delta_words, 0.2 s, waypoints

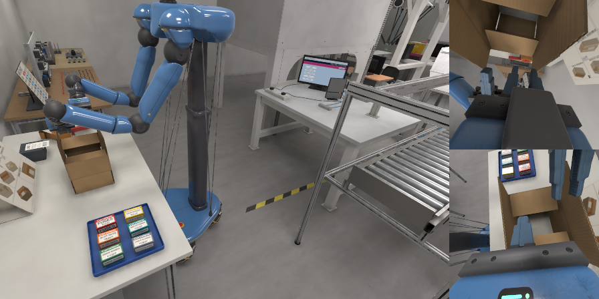R -671 560 1083, 37 72 -59, -85 0 -53, 0. L -718 560 988, -37 71 59, -84 0 -54, 26. Base. Camera 870, 3 53 85, 100 -6 0

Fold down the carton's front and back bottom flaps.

R right 36 up 15 near 2 tipnear 2 tipright 2 L left 38 up 15 away 1 tipaway 2 tipleft 1 B500500500
